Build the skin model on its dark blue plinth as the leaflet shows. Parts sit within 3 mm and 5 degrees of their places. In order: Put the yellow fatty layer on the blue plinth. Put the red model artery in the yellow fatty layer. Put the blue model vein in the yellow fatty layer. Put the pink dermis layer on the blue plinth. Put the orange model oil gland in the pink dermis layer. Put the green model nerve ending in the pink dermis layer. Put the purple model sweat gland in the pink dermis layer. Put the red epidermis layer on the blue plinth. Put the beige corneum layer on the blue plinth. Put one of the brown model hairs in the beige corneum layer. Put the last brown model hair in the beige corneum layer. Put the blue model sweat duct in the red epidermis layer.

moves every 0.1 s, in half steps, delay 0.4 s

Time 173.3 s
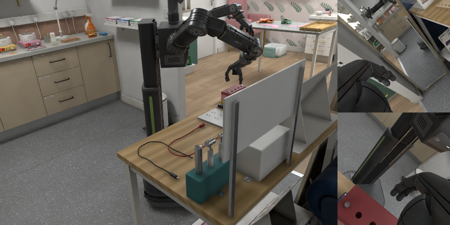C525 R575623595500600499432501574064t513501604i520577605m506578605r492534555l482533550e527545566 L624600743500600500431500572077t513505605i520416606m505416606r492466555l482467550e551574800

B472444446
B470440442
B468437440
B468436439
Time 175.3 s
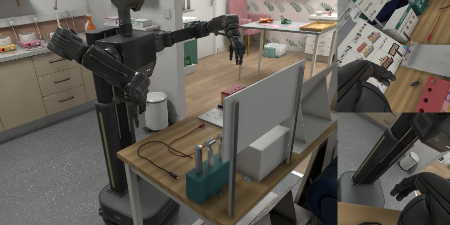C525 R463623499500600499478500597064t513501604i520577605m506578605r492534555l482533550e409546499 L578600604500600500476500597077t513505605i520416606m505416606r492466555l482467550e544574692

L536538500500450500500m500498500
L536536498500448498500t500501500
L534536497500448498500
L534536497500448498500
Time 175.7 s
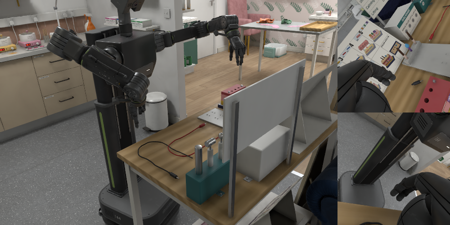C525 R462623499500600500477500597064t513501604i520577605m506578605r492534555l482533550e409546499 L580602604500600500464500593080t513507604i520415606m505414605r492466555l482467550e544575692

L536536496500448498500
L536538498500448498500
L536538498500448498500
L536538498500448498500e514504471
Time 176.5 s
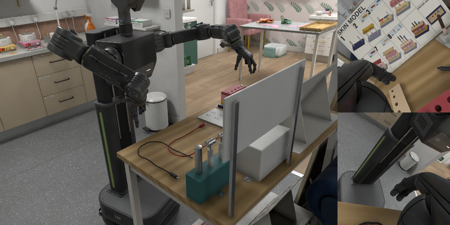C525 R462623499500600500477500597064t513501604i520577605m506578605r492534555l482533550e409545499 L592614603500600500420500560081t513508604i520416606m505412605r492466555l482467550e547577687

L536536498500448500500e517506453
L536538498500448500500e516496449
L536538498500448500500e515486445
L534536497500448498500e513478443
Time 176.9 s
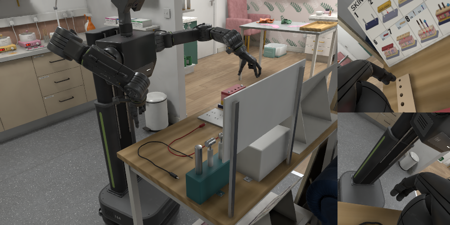C525 R462623499500600500477500597064t513501604i520577605m506578605r492534555l482533550e409545499 L598620602500600500406500535081t513508604i520416606m505412605r492466555l482467550e549578682

L534536498500448498500e512472437
L536536498500448498500e511470429
L536536498500448498500e509470421
L536536498502448498500e507478418
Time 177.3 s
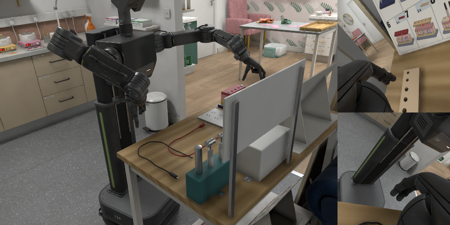C525 R462623499500600500477500597064t513501604i520577605m506578605r492534555l482533550e409545499 L604626601499600500400499508081t513508604i520416606m505412605r492466555l482467550e551576674

L536534498502448498500e506484410
L536536498502448498500e502498413
L536536498500448498500
L536538498500448498500
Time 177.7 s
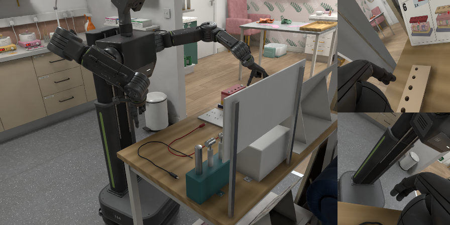C525 R462623499500600500477500597064t513501604i520577605m506578605r492534555l482533550e409546499 L610633601500600500402500479081t513508604i520416606m505412605r492466555l482467550e553572663

L536542498500448500500
L532550499500452500500
L526556500500458500500
L516544501
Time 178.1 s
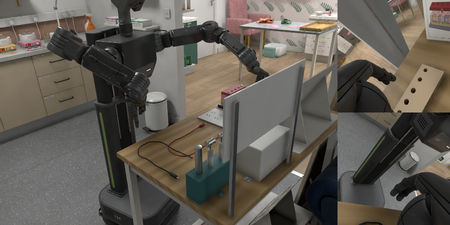C525 R462623499500600500477500597064t513501604i520577605m506578605r492534555l482533550e409545499 L616638600500600500412500453081t513508604i520416606m505412605r492466555l482467550e553573650

L508526501500486498500
L502510502500494498500
hold
hold
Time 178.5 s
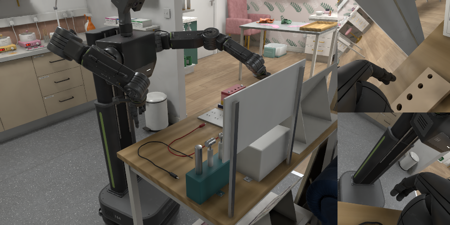C525 R462623499500600500477500597064t513501604i520577605m506578605r492534555l482533550e409545499 L621646600500600500425500433081t513508604i520416606m505412605r492466555l482467550e552582638

hold
L499512504t500497501i500499500m500502500
L499526508t500492501i500504500m500508500
L499534508t500488500i500508499m500511499
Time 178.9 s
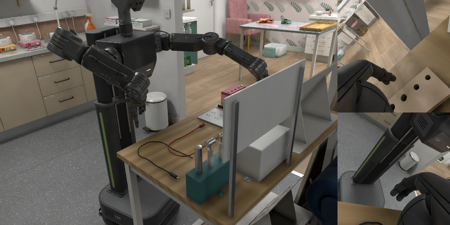C525 R462623499500600500477500597064t513501604i520577605m506578605r492534555l482533550e409545499 L621647600500600500427500431081t513508604i520416606m505412605r492466555l482467550e551583636

L499534506t500489500m500511500
L499524504t500491499i500508499m500512500
Lt500490500i500510500m500512501
Lt500488500i500512500m500512500
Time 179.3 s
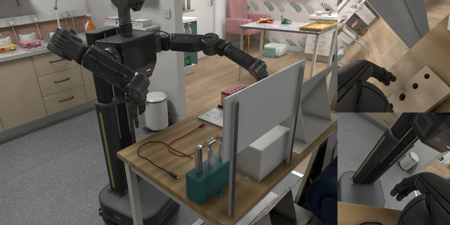C525 R462623499500600500477500597064t513501604i520577605m506578605r492534555l482533550e409545499 L622651600500600500427500432064t513499605i520423606m505421605r492466555l482467550e551585636

Lt500499500i500501500m500500499
Lt500486499i500503500m500504499r500500499l501500499
Lt501474496i499508499m500509497r500500497l501500498
L498500502t502466493i499514499m500515497
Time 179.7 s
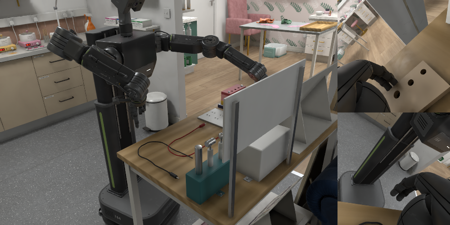C525 R462623499500600500477500597064t513501604i520577605m506578605r492534555l482533550e409545499 L622653600500600500427500432052t513494605i520430606m505430606r492466555l482467550e551587635

Lt503468493l500500498
L498494502500502500500t503468493i499516498m499517496r500500498l500500498
L494468503500504500500r500500498
L490438502500510500500r500500498l501500498
L478412500500522500500e511428553
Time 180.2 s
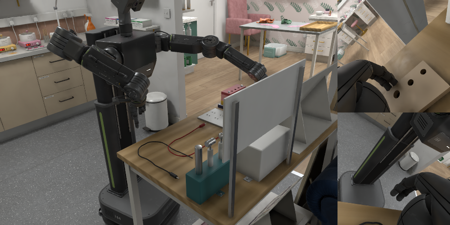C525 R462623499500600500477500597064t513501604i520577605m506578605r492534555l482533550e409545499 L621654600500600500427500432050t513492604i520429606m506429605r492466552l482467547e551587635

L465404500500534500500r499500498l500499498e508408563
L456414501500542500500e503408570
L450430502498546502500
L448444502498548502500r500499498l500499499
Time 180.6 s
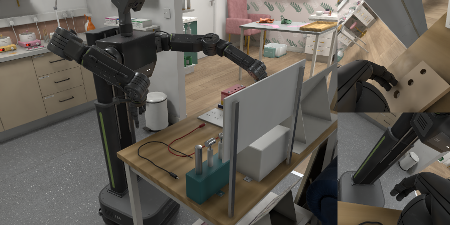C525 R462623499500600500477500597064t513501604i520577605m506578605r492534555l482533550e409545499 L620645600501600500423501437050t513492605i520429605m505429605r492466550l483467545e552582639

L447454500498550502500
L447460498500552502500
L447464497500552502500
L447468497500550502500
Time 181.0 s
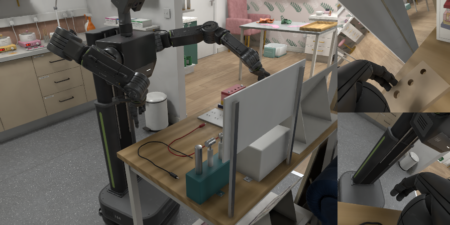C525 R462623499500600500477500597064t513501604i520577605m506578605r492534555l482533550e409546499 L614635600501600500411501454050t513492605i520429605m505429605r491466549l482466544e553569651

L449470496498550502500
L449472498498550500500
L449476498498550500500
L449478498500550500500
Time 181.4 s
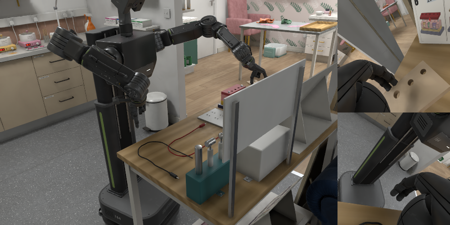C525 R462623499500600500477500597064t513501604i520577605m506578605r492534555l482533550e409546499 L605629599500600500401500484050t513492605i520429605m505429605r492465548l482465543e552564662

L449480498500550502500
L449480498500550502500
L449482498498550502500
L449484498498550502500
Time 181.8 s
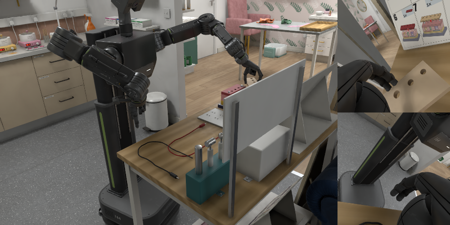C525 R462623499500600500477500597064t513501604i520577605m506578605r492534555l482533550e409546499 L598626599500600499400500507050t513492605i520429605m505429605r492465548l482465543e550563671

L449486498498550500500
L449488498500550500500e487500534
L449494498500550500500e489500530
L449502498500550502500
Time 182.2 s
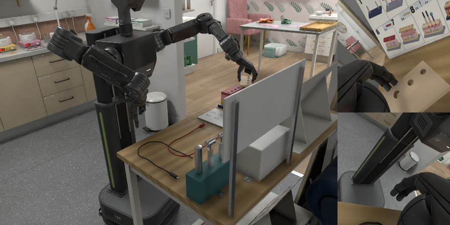C525 R462623499500600500477500597064t513501604i520577605m506578605r492534555l482533550e409546499 L590623598499600500406500533050t513492605i520429605m505429605r492465548l482465543e548563678

L451510498500548502500
L459526499498540502500
L469536499498530500500
L482532501498518500500
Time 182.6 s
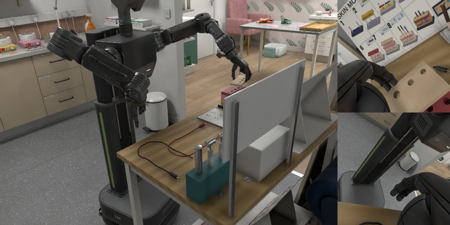C525 R462623499500600500477500597064t513501604i520577605m506578605r492534555l482533550e409545499 L582622597499600500420499560050t513492605i520429605m505429605r492465548l482465543e546563684

hold
hold
hold
hold
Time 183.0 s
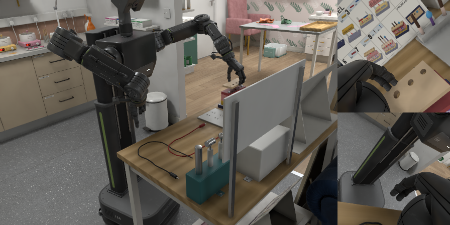C525 R462623499500600500477500597064t513501604i520577605m506578605r492534555l482533550e409545499 L577626597499600500430500572050t513492605i520429605m505429605r492465548l482465543e546566686

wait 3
L498498502
hold
hold
L498500502
L498506500502502500500
L498510498
L498514498
L498514500
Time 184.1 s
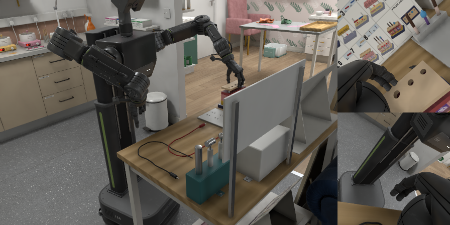C525 R462623499500600500477500597064t513501604i520577605m506578605r492534555l482533550e409545499 L577627597499600499432500573050t513492605i520429605m505429605r492465548l482465543e546567687

L498514500
L498512502t502468493m500516497r500499499l500500499
L498510502
hold
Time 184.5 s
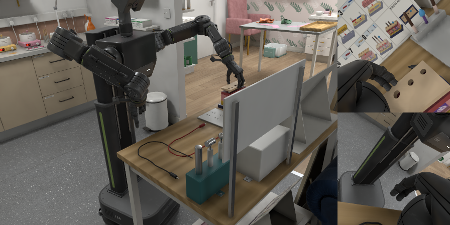C525 R462623499500600500477500597064t513501604i520577605m506578605r492534555l482533550e409545499 L577629597499600500432499573050t513492605i520429605m505429605r492465548l482465543e546567686

hold
hold
Lt501482498i499509500m500509499
Lt500498500i500501500m500501500
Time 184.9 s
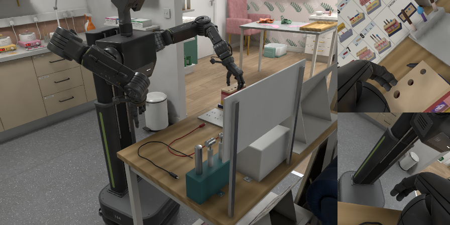C525 R462623499500600500477500597064t513501604i520577605m506578605r492534555l482533550e409545499 L577631597499600500432499573050t513492605i520429605m505429605r492464547l482465543e546568686

Lt500501500i500499500m500499500
Lt500502500i500499500m500499500
Lt500502500i500498500m500498500
Lt500502500i500498500m500498500
Lt500507500i500493500m500493500r500500501l500500502
L498498500t500505500i500495500m500495500r500502505l500501503
Lt500503500i500498500m500497500r500501504l501502505
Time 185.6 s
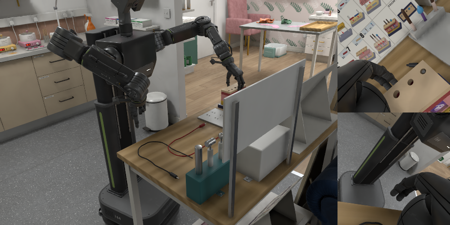C525 R462623499500600500477500597064t513501604i520577605m506578605r492534555l482533550e409545499 L577631597499600500432499573056t513495605i520427605m506427605r492464547l482465542e546568686

Lr500501506l500501503
L498492502t500499500
L498480502r500501504l500500501
L498472502r500500502
Ll501500501
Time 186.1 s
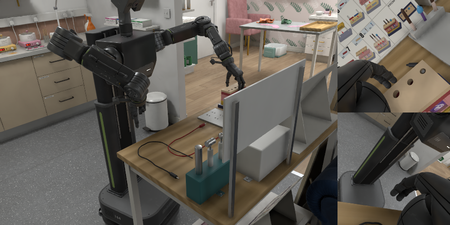C525 R462623499500600500477500597064t513501604i520577605m506578605r492534555l482533550e409545499 L577631597499600500432499573065t513500605i520422606m506422605r492465551l482467546e546568686

L498486500r500500501l500500501
Ll500500501
Ll500500501
Ll501500502
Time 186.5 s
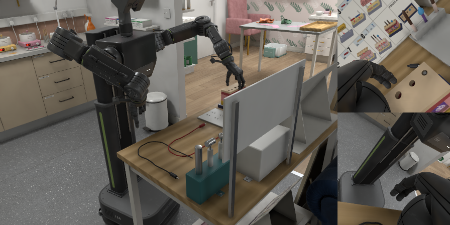C525 R462623499500600500477500597064t513501604i520577605m506578605r492534555l482533550e409545499 L577628597499600500432499573064t513499605i520423606m506422605r492466555l482467548e546567686

hold
Li500499500m500501500l500500501
Lt500502500i499497500m499509499
Lt500506500i496493500m498530486
Lt500510499i494490499m499538470
Lt500509498i494492498m501529463
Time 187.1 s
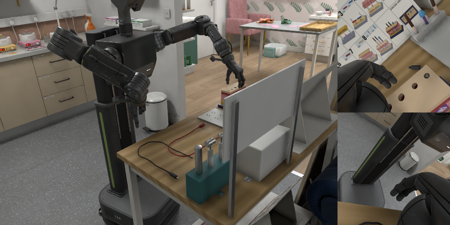C525 R462623499500600500477500597064t513501604i520577605m506578605r492534555l482533550e409545499 L577628597499600500432499573064t513499605i520423606m506422605r492466556l482467550e546567686

Lm501514471
Lt500503499m501504485
Lm500501494
Lm500501497
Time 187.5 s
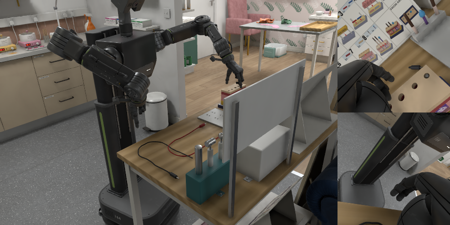C525 R462623499500600500477500597064t513501604i520577605m506578605r492534555l482533550e409545499 L577628597499600500432499573059t513509604i514412604m505461573r492466556l482467550e546567686

hold
L500494500t500492502i500508502
L502472486t500486502i500514502e502480486
L505448467500500498500t500484501i500516501
L510438436t500488500i500512500
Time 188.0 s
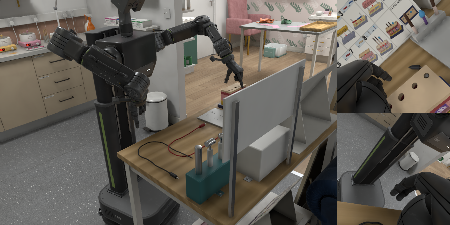C525 R462623499500600500477500597064t513501604i520577605m506578605r492534555l482533550e409545499 L577628597499600500432499573061t513511603i513411604m505464563r492466556l482467550e546567686

L515444406t500490500i500511500
L518458384t500489500i500505500
L520474371t500494500i500505500
L521486367i500505500e516488364
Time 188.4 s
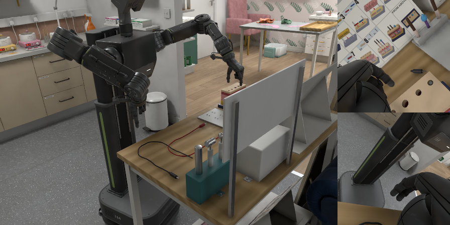C525 R462623499500600500477500597064t513501604i520577605m506578605r492534555l482533550e409546499 L578622593499600500432499573037t513495605i513428605m505464562r492466556l482467550e547563682

L521492367t500498500e509496359
L521496365t500501500i500501500e501504358
L521498367497498496500t500492499i500508499m500500499r500500499
L520502371t500498500i500501500m500499500
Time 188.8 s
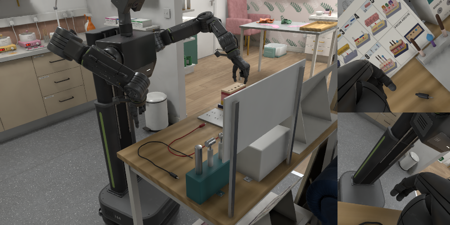C525 R462623499500600500477500597064t513501604i520577605m506578605r492534555l482533550e409546499 L581617574499600501432499573025t513487605i513435605m505464562r492466556l482467550e550560664

L519504379t500493499i500507499
L516516400t500501500i500497500
L512524425r500500501
L507524456
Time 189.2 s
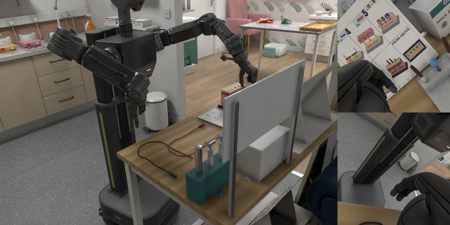C525 R462623499500600500477500597064t513501604i520577605m506578605r492534555l482533550e409545499 L585617550499600501432499573019t513483604i513440605m505464562r492466555l482467550e550561642

hold
hold
hold
hold
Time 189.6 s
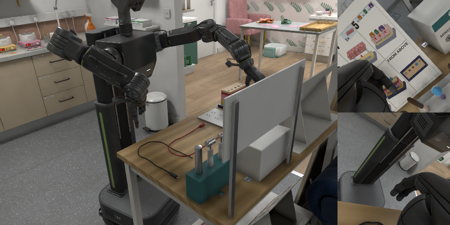C525 R462623499500600500477500597064t513501604i520577605m506578605r492534555l482533550e409545499 L587620538500600501432499573020t513483604i513438605m505463562r492466556l482467550e547566627

hold
L502516502t500495500i500504500
L502532502
L503548504
L503550504t500496500i500504500
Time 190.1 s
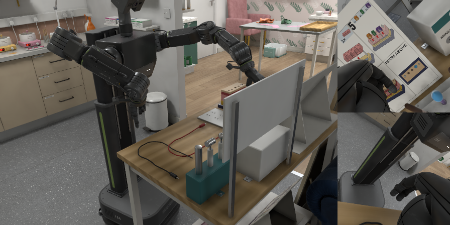C525 R462623499500600500477500597064t513501604i520577605m506578605r492534555l482533550e409545499 L587620538500600500432500573021t513483604i513438605m505463562r492466556l482467550e547567626

L501548504t500497500i500504500e500524490
L499540504500500500500t500497500e499518492
L498526502t500497500i500504500e496510490
Lt500497500i500504500
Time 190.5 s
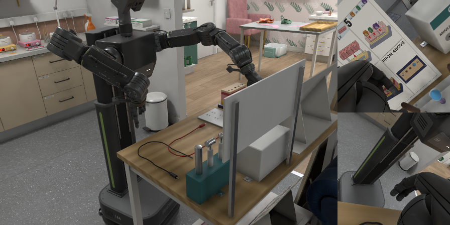C525 R462623499500600500477500597064t513501604i520577605m506578605r492534555l482533550e409545499 L588626537500600500432500573014t513478604i513442605m505463562r492466556l482467550e547570626

Lt500497500i500504500
L499500504t500496500i500504500
Li500504500
Lt500496500i500504500
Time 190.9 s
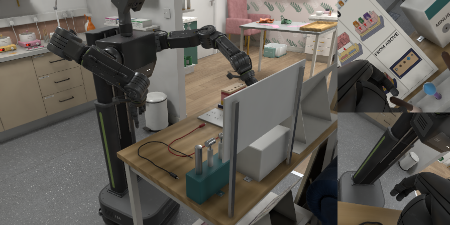C525 R462623499500600500477500597064t513501604i520577605m506578605r492534555l482533550e409546499 L588632537500600500432500573008t513475604i513446605m505463562r492466556l482467550e547572625

Lt499496500i500505500
Li501505500
Lt500498499i500503499r500500499
Lt501493498i501507497m500500498r500500498l501500498
